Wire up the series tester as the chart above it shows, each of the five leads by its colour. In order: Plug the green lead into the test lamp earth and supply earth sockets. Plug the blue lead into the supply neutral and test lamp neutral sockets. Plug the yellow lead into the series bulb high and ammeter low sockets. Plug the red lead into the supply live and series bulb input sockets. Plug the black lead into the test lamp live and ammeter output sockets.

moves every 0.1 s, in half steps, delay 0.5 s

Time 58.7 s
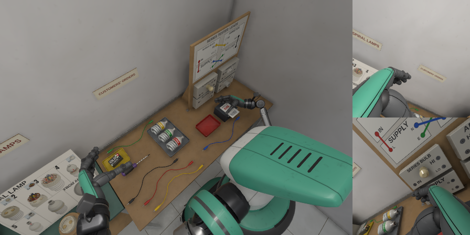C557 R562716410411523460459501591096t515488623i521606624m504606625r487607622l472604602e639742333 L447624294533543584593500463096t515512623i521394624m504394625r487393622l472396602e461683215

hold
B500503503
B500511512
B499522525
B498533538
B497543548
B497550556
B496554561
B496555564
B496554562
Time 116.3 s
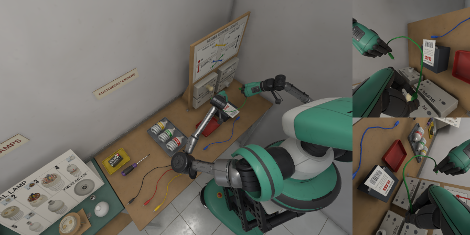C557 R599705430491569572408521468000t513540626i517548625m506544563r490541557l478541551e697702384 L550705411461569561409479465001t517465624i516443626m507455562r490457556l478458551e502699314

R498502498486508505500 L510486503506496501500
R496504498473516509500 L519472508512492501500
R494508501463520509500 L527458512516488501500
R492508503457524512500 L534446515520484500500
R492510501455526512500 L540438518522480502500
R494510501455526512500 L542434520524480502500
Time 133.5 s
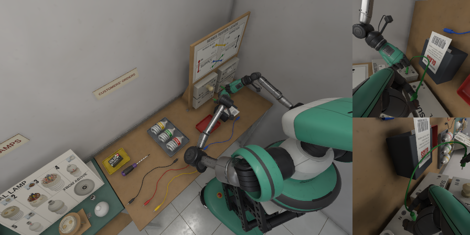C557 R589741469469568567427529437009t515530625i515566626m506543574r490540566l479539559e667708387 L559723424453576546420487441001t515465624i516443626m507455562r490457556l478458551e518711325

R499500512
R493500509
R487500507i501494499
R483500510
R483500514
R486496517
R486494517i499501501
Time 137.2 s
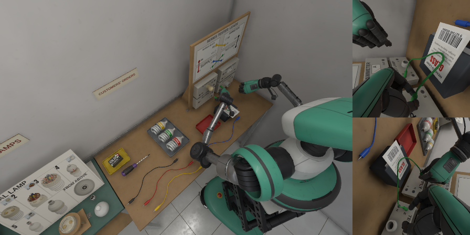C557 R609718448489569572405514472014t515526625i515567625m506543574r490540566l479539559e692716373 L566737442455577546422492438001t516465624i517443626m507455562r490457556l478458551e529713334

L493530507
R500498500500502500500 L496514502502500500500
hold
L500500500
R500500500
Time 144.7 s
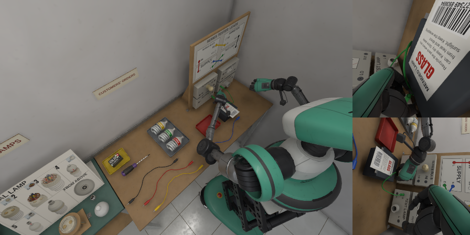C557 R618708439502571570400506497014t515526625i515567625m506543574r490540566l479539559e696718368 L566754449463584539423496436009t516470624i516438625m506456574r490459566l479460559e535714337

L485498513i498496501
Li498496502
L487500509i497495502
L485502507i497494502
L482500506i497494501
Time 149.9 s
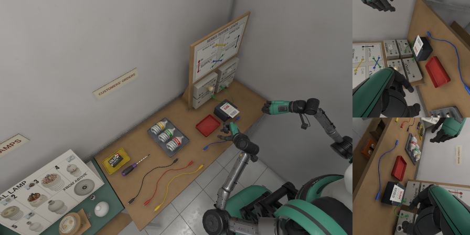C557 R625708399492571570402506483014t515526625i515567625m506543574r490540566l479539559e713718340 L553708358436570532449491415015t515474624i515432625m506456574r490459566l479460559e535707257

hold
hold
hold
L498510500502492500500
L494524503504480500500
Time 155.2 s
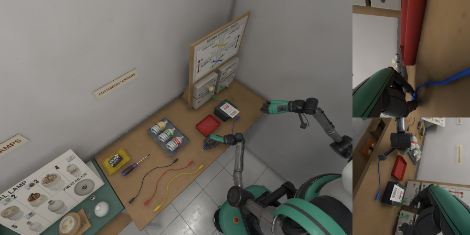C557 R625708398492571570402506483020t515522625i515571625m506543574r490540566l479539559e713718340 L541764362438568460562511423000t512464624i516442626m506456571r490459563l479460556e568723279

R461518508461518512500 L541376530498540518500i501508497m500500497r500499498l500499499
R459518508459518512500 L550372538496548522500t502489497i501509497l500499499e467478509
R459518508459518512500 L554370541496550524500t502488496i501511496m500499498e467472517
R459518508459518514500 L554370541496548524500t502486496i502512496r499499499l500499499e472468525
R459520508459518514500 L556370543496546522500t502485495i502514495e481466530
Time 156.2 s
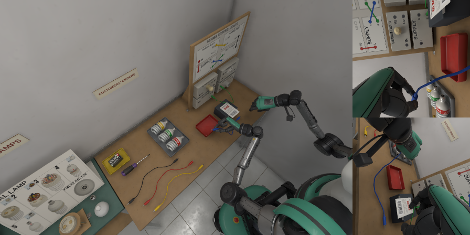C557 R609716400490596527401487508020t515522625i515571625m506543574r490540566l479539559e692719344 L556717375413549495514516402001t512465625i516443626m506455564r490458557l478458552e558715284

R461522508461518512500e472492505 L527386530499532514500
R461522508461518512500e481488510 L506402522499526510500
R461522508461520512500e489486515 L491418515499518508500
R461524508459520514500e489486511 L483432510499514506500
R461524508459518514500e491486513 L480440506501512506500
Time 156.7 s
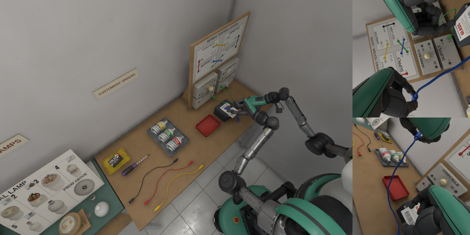C557 R599721401481598494406483528020t515522625i515571625m506543574r490540566l479539559e681718345 L569685387410535525479513403001t512465624i517444626m506455563r490457556l478458551e557704294

R461524508459518514500e493484515 L478446504500510504500t503488496i500511496
R463524507461518512500e493484515 L478448504500508504500t503492498i500507498
R463522507461520512500e489486511 L476448504500508504500m500500501r500501501
R464522505463518511500e489486509 L478448504500510504500l500501501
R470520505469514511500e491488509 L480456502500508502500m500501502r500501501
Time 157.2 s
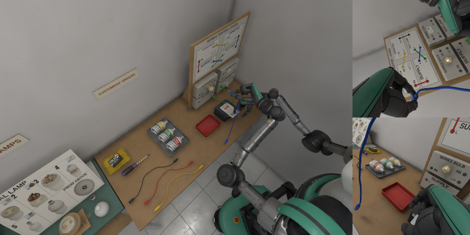C557 R588727402468588464413487548020t515522625i515571625m506543574r490540566l479539559e677714348 L567664392413529539462510408001t512465624i517444626m506455563r490457556l478458551e553694298

R480514502479510508500e495490507 L486464501500506502500
R488508501488506505500e498496504 L492480501
R496502500494504503500e500498502 L498490500500502502500
hold
hold
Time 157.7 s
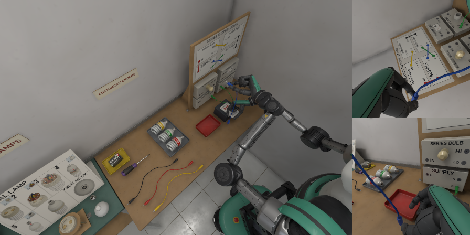C557 R579732403453568444422498562020t515522625i515571625m506543574r490540566l479539559e674710351 L562652393415527545455509411002t513465625i516442626m506455564r490458557l478459552e549689299

Lt500491498i501509497r500500501
hold
hold
hold
hold
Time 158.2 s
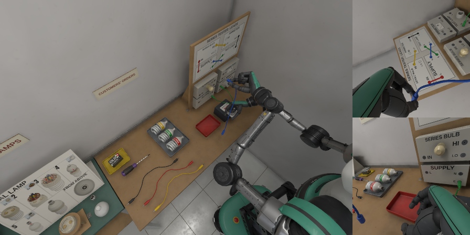C557 R577733403450564441424500565020t515522625i515571625m506543574r490540566l479539559e674710351 L561649393415526547454508412001t513465625i516443626m506456565r490458557l478459552e548687299

hold
hold
hold
hold
hold
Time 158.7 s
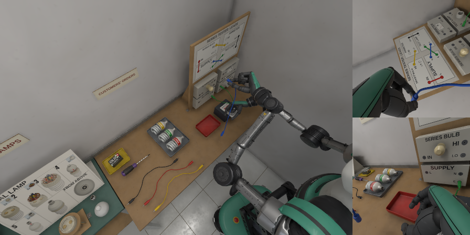C557 R577733403450564442424500565020t515522625i515571625m506543574r490540566l479539559e674710351 L561649393415526547454508412001t512466625i516443626m506456565r490458558l478459552e548687298

hold
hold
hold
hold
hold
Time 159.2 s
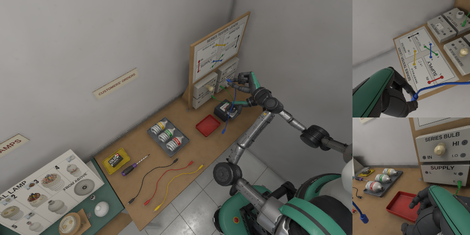C557 R577733403450564442424500565020t515522625i515571625m506543574r490540566l479539559e674710351 L561649393415526547454508412001t512466625i516443626m506456565r490458558l478459552e548687298

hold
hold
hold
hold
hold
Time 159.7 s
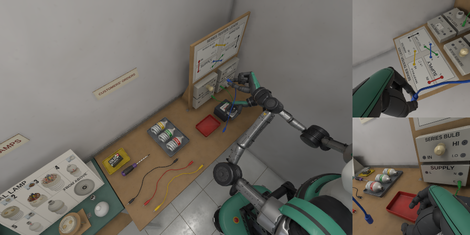C557 R577733403450564442424500565020t515522625i515571625m506543574r490540566l479539559e674710351 L561649393415526547454508412001t512466625i516443626m506456565r490458558l478459552e548687298

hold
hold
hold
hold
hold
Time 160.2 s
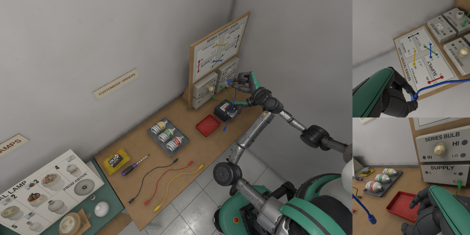C557 R577733403450564442424500565020t515522625i515571625m506543574r490540566l479539559e674710351 L561649393415526547454508412001t512466625i516443626m506456565r490458558l478459552e548687298

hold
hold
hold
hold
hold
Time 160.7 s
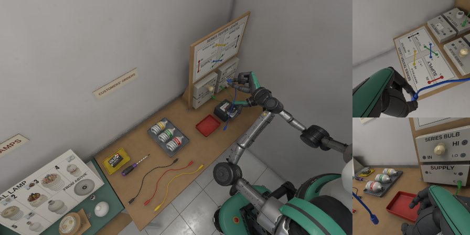C557 R577733403450564442424500565020t515522625i515571625m506543574r490540566l479539559e674710351 L561649393415526547454508412001t512466625i516443626m506456565r490458558l478459552e548687298

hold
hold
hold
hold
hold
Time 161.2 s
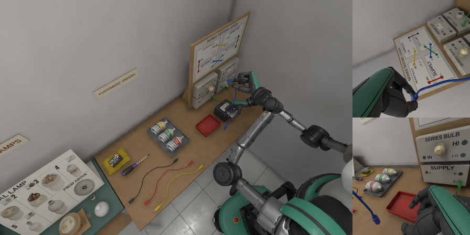C557 R577733403450564442424500565020t515522625i515571625m506543574r490540566l479539559e674710351 L561649393415526547454508412001t512466625i516443626m506456565r490458558l478459552e548687298

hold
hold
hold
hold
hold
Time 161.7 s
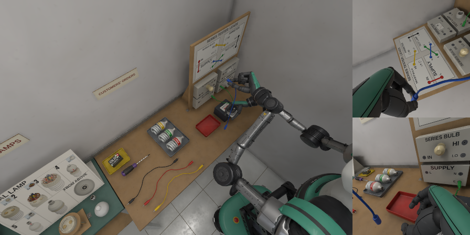C557 R577733403450564442424500565020t515522625i515571625m506543574r490540566l479539559e674710351 L561649393415526547454508412001t512466625i516443626m506456565r490458558l478459552e548687298

R497500488498500502500t500503499
R491500473494500505500t500508498i500495499m500500499r500500499l500500499
R485504447491500511500t500502500i500499500m500501500r499500500l500500501
R480504432487500515500t500502500i500498500r500500499l501500500e519538466
R473502430489500513500t501506499i501494499m500500498r500500498l500500499e520530474
R471496442493500507500t500498500i499500500m500500501r500500501l501500500e512518483
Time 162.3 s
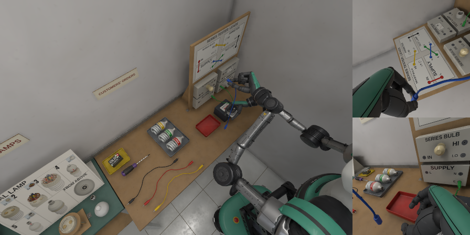C557 R577733402450564441424500565019t515523624i515571625m506543574r490540566l479539559e674710351 L561649393415526547454508412001t512466625i516443626m506456565r490458558l478459552e548687298

R474496460i499501501m500500501r500500501l500500501
R482498478l500500501
R491498491t500498501
hold
hold
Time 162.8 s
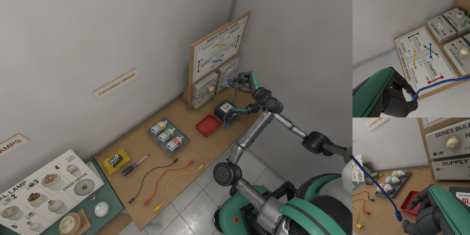C557 R572733388445554437424498565010t516530623i516566624m506543573r490540565l479539559e678717345 L561649393415526547454508412001t512466625i516443626m506456565r490458558l478459552e548687298

hold
R504498504t500504500i500496500
R509496505498500500500t500506500i500493500
R509496505t500506500i500493500
Rt500505500i501493500
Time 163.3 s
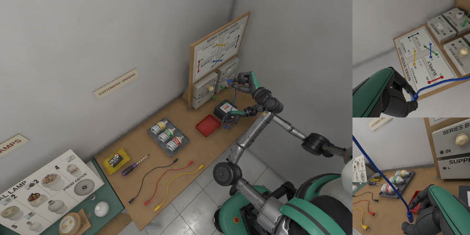C557 R569733385445554436424499565017t515524625i515569626m506544574r490540566l479539560e677718344 L561649393415526547454508412001t512466625i516443626m506456565r490458558l478459552e548687299

Rt500505500i501493500
Rt500505500i501493500
Rt500505500i501493500
Rt500505498i501493497
Rt501511496i502488495m500500497r500500497l500500497
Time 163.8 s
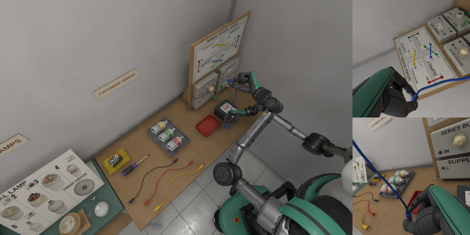C557 R570732385445553436424499565006t515531625i515561626m506544574r490540566l479539560e678718344 L561649393415526547454508412001t512466625i516443626m506456565r490458558l478459552e548687299

Rt502516494i503485493l501500497
Rm500500497r500500497
Rm500500497r500500497l501501497
Rt502514495m500500497
Rm500500497r500500497l500500498
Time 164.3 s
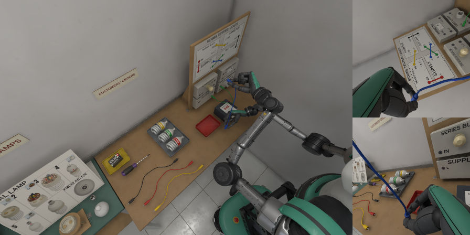C557 R570732385445553436424499565002t515533625i516556626m506544574r490540565l479539559e678718344 L561649393415526547454508412001t512466625i516443626m506456565r490458558l478459552e548687299

Rm500500497r500500497l500500498
hold
Rm500500497r500501497l500501498
hold
hold
R506494499508496499500t503514496m500501498r499501499l500501499 L500502496498500498500
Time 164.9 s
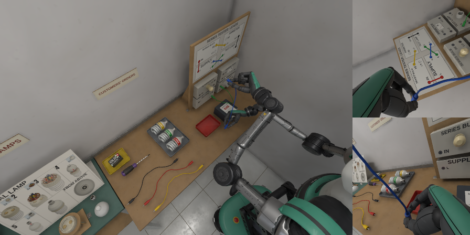C557 R570732385445553436424499565001t515534624i518556626m506544568r490540560l479540554e678718344 L561649393415526547454508412001t512466625i516443626m506456565r490458558l478459552e548687299

R512488501518490496500 L499508492496502498500
R522478502532484493500 L499518484494506499500
R530472501541478490500i501486495r500502499 L498526476490510497500
R536468499547474490500 L497536468486512495500
R538468499549472489500 L496544460484514495500t502490497i501507498
R538468499551472489500 L496552456482516496500
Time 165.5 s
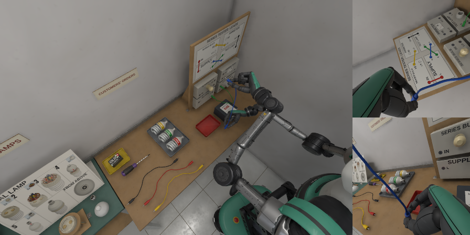C557 R571732385446555437423497563001t515534624i518556626m506545564r490541557l478541552e679717345 L561650393416527547454508412001t512466625i516443626m506456565r490458558l478459552e548687298

R536468499551472489500 L496554456481518494500t502489496i501509497r500500499
R538470497549472489500 L496554458481518494500t502488496i502511496m500499499r500499499
R538470497549472489500 L498554458481516494500t502487496i502513496r499499498l501499499
R536472497549472489500 L498556460479516494500t503485495i503514495m500499498
R534472497549472489500 L499558462479516494500t503484495i502515495l500499499
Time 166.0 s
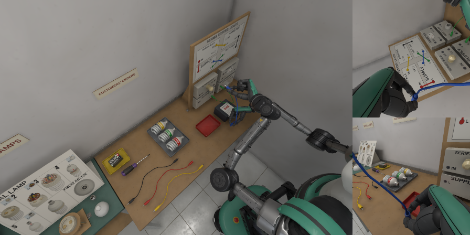C557 R580726386463580453411484543001t515534624i517557626m506545563r490543556l478542551e685713350 L561658386421534552445500416001t512465625i516443626m506456565r490458558l478459552e543693291

R534474495549472489500 L497560464481516494500i502516494
R532474493549472489500 L499560468483514493500t503486495i501513495
R531478491549472489500 L499562470483514493500t503490497i502509497
R529478491549474489500 L501562472484514495500t503491498i501507498m500500501
R531478491551474489500 L501564472482516496500m500501501r500500501l501501501
